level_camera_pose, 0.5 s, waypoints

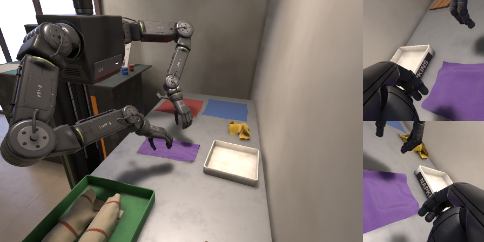R -71 487 682, 15 99 7, 93 -16 32, 41, tips 13 13 105, 18 66 106, 3 66 105, -11 66 102, -23 68 92. L 10 477 845, 2 100 -6, -60 6 80, 43, tips 12 -12 104, 17 -67 105, 3 -67 105, -11 -68 102, -23 -69 92. Base. Camera 1383, 1 48 88, 100 -3 0
R482622421515599507593484532041t500500500i500500500m500500500r500500500l500500500 L502619461502600494440506580043t500500500i500500500m500500500r500500500l500500500 B500500500

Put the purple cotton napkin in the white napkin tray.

R489632439500599514599498515046t500497500i500502500m500502500r500503500l500501500 L494631458493599487421503562046t500502500i500499500m500499500r500499500l500499500
